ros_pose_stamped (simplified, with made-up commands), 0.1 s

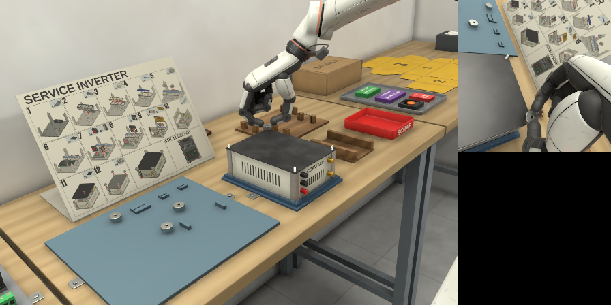R 688 -111 86, 2 3 -100, 77 63 3, 5, tips 21 46 154, 27 84 157, 9 62 95, -14 57 85, -30 58 77. Base. Camera 59 753 512, 60 -68 -42, -77 -64 -7
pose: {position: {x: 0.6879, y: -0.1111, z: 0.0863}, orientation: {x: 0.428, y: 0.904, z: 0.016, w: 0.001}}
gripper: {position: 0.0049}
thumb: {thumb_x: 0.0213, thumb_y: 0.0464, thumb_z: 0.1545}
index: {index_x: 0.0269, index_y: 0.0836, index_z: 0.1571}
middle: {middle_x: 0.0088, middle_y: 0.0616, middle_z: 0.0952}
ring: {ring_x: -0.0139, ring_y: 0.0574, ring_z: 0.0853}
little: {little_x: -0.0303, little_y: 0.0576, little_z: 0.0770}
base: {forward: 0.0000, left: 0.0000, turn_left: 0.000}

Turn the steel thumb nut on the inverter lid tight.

pose: {position: {x: 0.6875, y: -0.1120, z: 0.0865}, orientation: {x: 0.561, y: 0.827, z: 0.016, w: 0.010}}
gripper: {position: 0.0000}
thumb: {thumb_x: 0.0283, thumb_y: 0.0723, thumb_z: 0.1414}
index: {index_x: 0.0303, index_y: 0.0591, index_z: 0.1419}
middle: {middle_x: 0.0088, middle_y: 0.0615, middle_z: 0.0916}
ring: {ring_x: -0.0139, ring_y: 0.0583, ring_z: 0.0818}
little: {little_x: -0.0302, little_y: 0.0584, little_z: 0.0743}
base: {forward: 0.0001, left: -0.0001, turn_left: 0.000}
